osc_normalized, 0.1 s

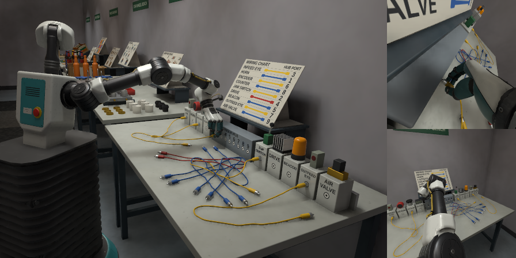R 450 -643 63, -2 2 -100, -56 -83 0, 9, tips 16 33 125, 24 58 125, 7 56 125, -10 43 56, -22 42 51. Base. Camera -905 -1097 522, 88 37 -29, 40 -92 3

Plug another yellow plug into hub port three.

[0.000, -0.002, -0.016, 0.000, 0.000, 0.000, 1.00, 0.000, 0.000, 0.000, 0.000, 0.000, 0.000, 0.000, 0.000, 0.000, 0.000, 0.000, 0.000, 0.000, 0.000, 0.000, 0.000, 0.000, 0.000]
